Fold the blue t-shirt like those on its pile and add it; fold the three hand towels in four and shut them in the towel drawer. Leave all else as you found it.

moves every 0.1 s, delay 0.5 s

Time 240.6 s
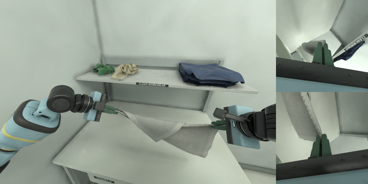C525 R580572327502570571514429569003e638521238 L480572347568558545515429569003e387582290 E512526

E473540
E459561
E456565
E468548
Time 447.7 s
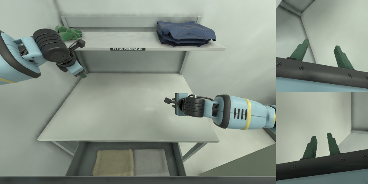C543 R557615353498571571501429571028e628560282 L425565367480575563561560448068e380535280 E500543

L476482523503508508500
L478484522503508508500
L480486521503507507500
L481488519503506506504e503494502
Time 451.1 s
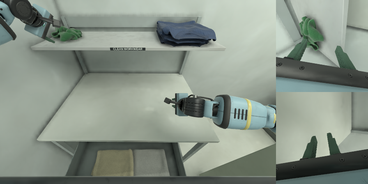C543 R557615353498571571501429571028e628560282 L395533400481558579455566440075e388525285 E500543

L505497506497509515500
L506499507497509515497
L506498507497508514500
L505498507497508513500
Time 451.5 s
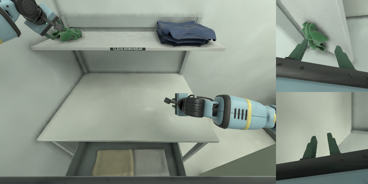C543 R557615353498571571501429571028e628560282 L397532402479558579432549446072e391522287 E500543

L505498507497508512500
L505499506497507511500
L504500506498506510500
L504500506499505509497
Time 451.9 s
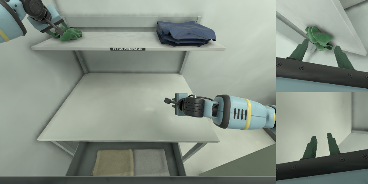C543 R557615353498571571501429571028e628560282 L400531405477557579416529454069e395521290 E500543

L503500505499505508497
L503499504498504507500
L502500503499503505500
L502500503499502503500
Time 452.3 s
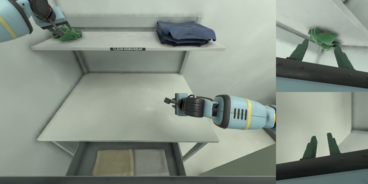C543 R557615353498571571501429571028e628560282 L401530408476557579408514462069e399520292 E500543

L501500502499501502500
hold
hold
hold
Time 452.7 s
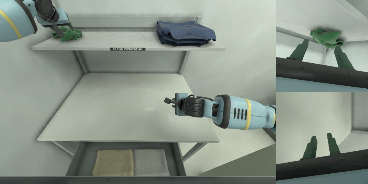C543 R557615353498571571501429571028e628560282 L403530410475556579405501469066e402520294 E500543

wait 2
B501502500
B506509500
B512518500
B516523500
L495504503 B516524500
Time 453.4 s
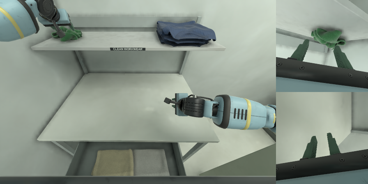C543 R557615353498571571501429571028e628560282 L403530411475556579405499470066e403520294 E500543

B513520500
B508512499
hold
hold
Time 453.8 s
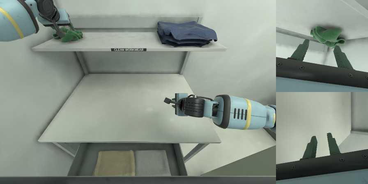C542 R556615353497571571501429571028e626560284 L403529411475556579405499470066e401520296 E500543

hold
hold
hold
hold
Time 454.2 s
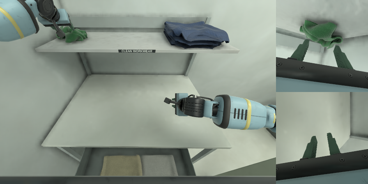C543 R557615353498571571501429571028e629560282 L403531411475556579405500470066e404520294 E500543

hold
hold
L498502502
L496505505500500500503
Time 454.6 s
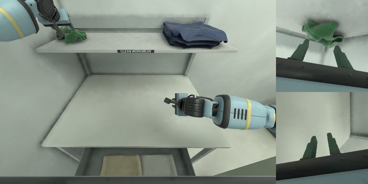C543 R557615353498571571501429571028e628560282 L403530411475556579405500470066e403520294 E500543

L495508508
L493510510
L492511510
L492510509500500500503
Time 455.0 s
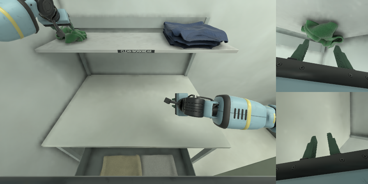C543 R557615353498571571501429571028e628560282 L403530411475556579405499470066e403520294 E500543

L494508508
L496505506
L498503503
hold
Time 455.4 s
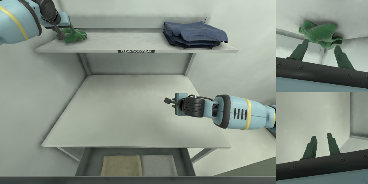C543 R557615353498571571501429571028e628560282 L400534414475556579405499470069e406523297 E500543

hold
hold
hold
L500501501
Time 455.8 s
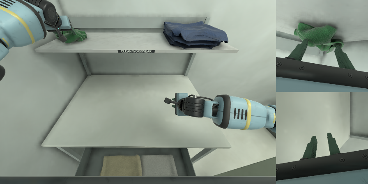C543 R557615353498571571501429571028e628560282 L398537417475556579405500470072e409524299 E500543

L499502501
L500504501
L500504502
L499505502
L499505502
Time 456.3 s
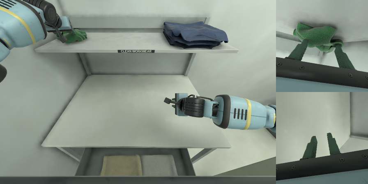C543 R557615353498571571501429571028e628560282 L398537417475556579405500470072e410524299 E500543

L499505502
L500505503
L499505503
L499505502
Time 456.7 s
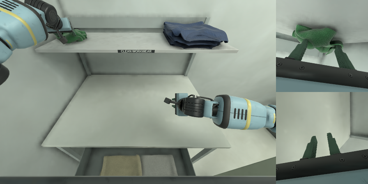C543 R557615353498571571501429571028e628560282 L398539418475556579405499470072e410525299 E500543

L499505502
L498506502501500499500
L499506502
L499505502
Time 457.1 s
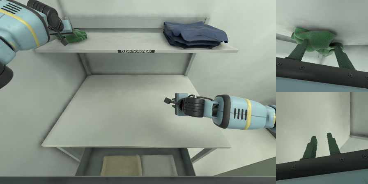C543 R557615353498571571501429571028e628560282 L397541419475556579405500470072e411526300 E500543

L499505502
L499505502
L500500501500500500500
L500500500
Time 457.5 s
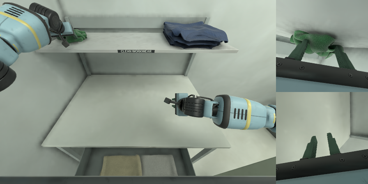C543 R557615353498571571501429571028e628560282 L397543420476555580405501470072e411528301 E500543

hold
hold
hold
hold
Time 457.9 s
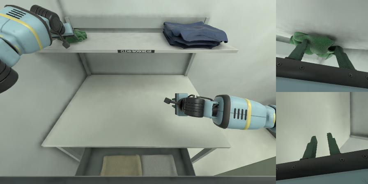C543 R557615353498571571501429571028e628560282 L397544420476555580405502470072e412528301 E500543

L499501500499500501483
hold
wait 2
L499501500500499500485
hold
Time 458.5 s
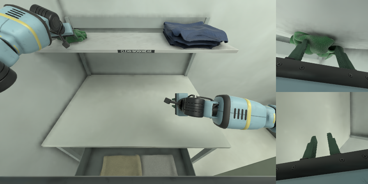C543 R557615353498571571501429571028e628560282 L397544420476555580405501470072e411528301 E500543

L500501500
hold
hold
L500501500499500500490
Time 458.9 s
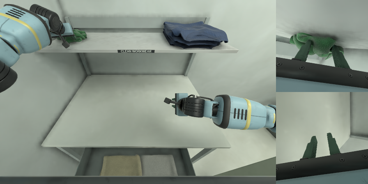C543 R557615353498571571501429571028e628560282 L397544420476556580405501470048e411528301 E500543

L500501500499500500490
L500500501500500500492
hold
hold
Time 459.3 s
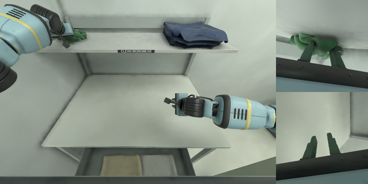C543 R557615353498571571501429571028e628560282 L397544420475555579405501470040e411528301 E500543

hold
L500501500500500501490
L499501500500500501490
L499501500500500500492
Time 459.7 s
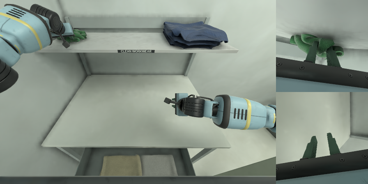C543 R557615353498571571501429571028e628560282 L397544420475556579405501470023e412528301 E500543

L500501500500500500492
L500501500500500500494
L500501500499500500494
L500501500499500500494
hold
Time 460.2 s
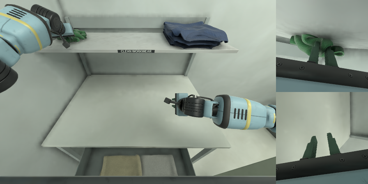C543 R557615353498571571501429571028e628560282 L397544420475555579405500470012e412528301 E500543

hold
hold
hold
L501497499
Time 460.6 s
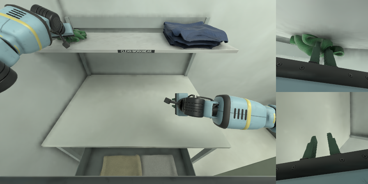C543 R557615353498571571501429571028e628560282 L397544420475556579405500470011e412528301 E500543

L501494499
L503490498
L505486497
L506483496
L507481496
L508480496
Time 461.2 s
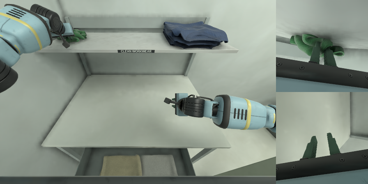C543 R557615353498571571501429571028e628560282 L397543420475556579405500470011e412528301 E500543

L509478495
L511477494500501500500
L512475494500502500500
L514475494501502501500
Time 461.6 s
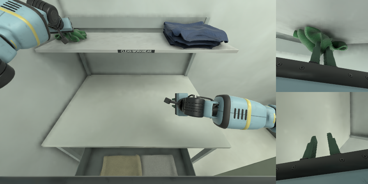C543 R557615353498571571501429571028e628560282 L399537419475556579405500470010e413524300 E500543

L515475494501502501500
L516476493500502500500
L517475493501502500500
L518476494501502500500
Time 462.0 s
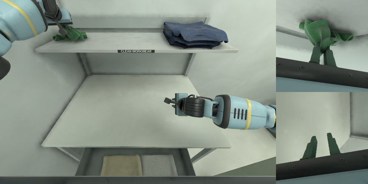C543 R557615353498571571501429571028e628560282 L403527416476556579404500471010e414519299 E500543

L518477494501502500500
L518480494500502501500
L517481494500502501500
L516483495501502500500
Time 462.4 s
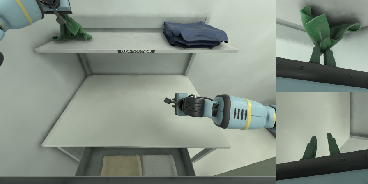C543 R557615353498571571501429571028e628560282 L410516414478555580404500473010e416514298 E500543

L515485496
L513487496
L512489497500501500500
L509492498
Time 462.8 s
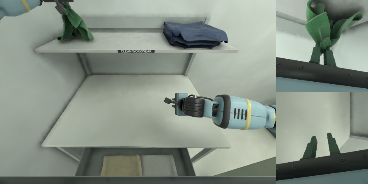C543 R557615353498571571501429571028e628560282 L418506411479554582403500476010e421509297 E500543

L507494498
L503497499501501500500
hold
L499501500
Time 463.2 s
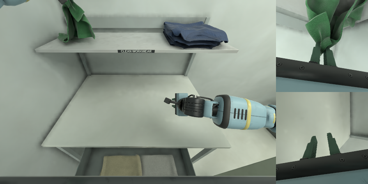C543 R557615353498571571501429571028e628560282 L424500409481553582403500477010e424507297 E500543

hold
hold
hold
hold
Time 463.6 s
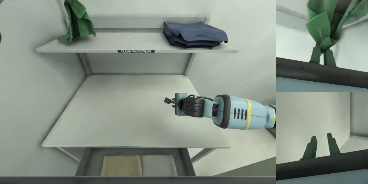C543 R557615353498571571501429571028e628560282 L427498409482553583402500478010e425506297 E500543

hold
hold
hold
hold
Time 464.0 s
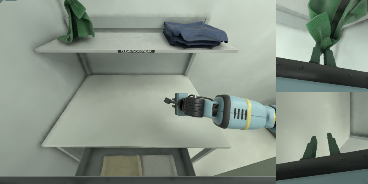C543 R557615353498571571501429571028e628560282 L427498409482553583402500478010e425506296 E500543

hold
hold
hold
hold
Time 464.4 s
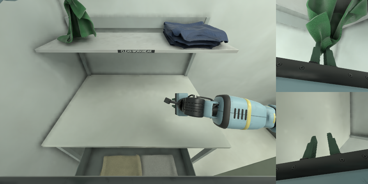C543 R557615353498571571501429571028e628560282 L427498409482553583402500478010e425506296 E500543

hold
hold
hold
hold
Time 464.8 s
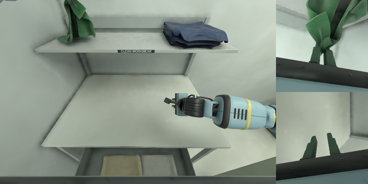C543 R557615353498571571501429571028e628560282 L427498409482553583402500478010e425506297 E500543

hold
B499499500
B495493500
B488485499
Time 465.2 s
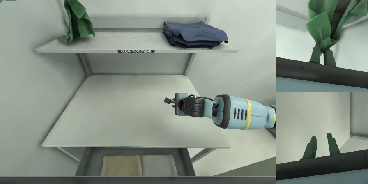C543 R557615353498571571501429571028e628560282 L427498409482553583402500478010e425506296 E500543

B483479499
L506496496500500501500 B482478499
B485481500
B491489500
